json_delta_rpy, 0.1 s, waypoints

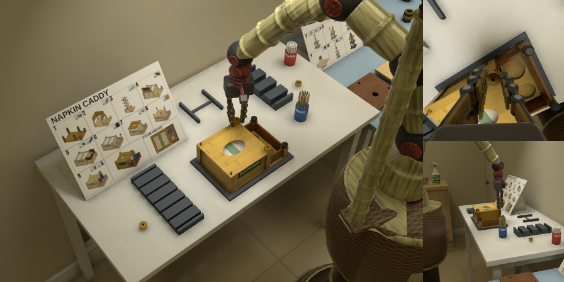R 518 294 124, 0 0 -100, -21 -98 0, 23. Base. Camera -622 863 1447, 61 -25 -75, -38 -92 0

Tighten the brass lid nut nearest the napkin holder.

{"arm": {"position": {"x": -0.6, "y": 0.4, "z": -0.8}, "rotation": {"roll": 0.1, "pitch": 0.1, "yaw": -37.4}, "grip": 0.10}, "base": {"forward": -0.1, "left": -0.4, "turn_left": 0.0}}
